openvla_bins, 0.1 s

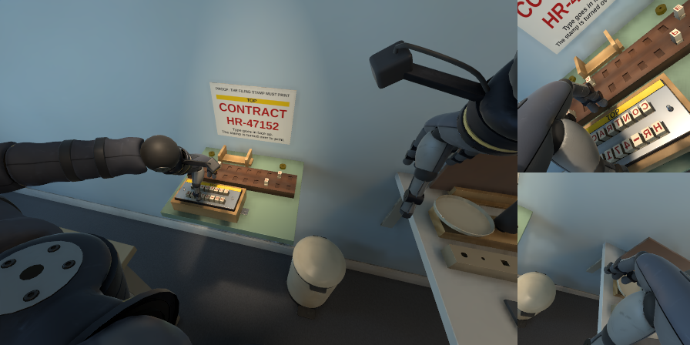R 227 13 311, 0 73 69, 52 -59 62, 96, tips 15 -12 123, 21 106 124, 4 106 125, -13 107 122, -28 104 102. L -159 38 623, -1 73 68, -23 66 -71, 80, tips 15 1 124, 23 -94 125, 6 -94 125, -10 -40 66, -21 -40 59. Camera 1351, 0 -73 -69

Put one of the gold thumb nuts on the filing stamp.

128 128 128 128 128 128 255 128 128 128 128 128 128 128 128 128 128 128 128 128 128 128 128 128 128 128 128 128 207 128 130 128 127 126 128 128 138 125 128 128 128 128 128 128
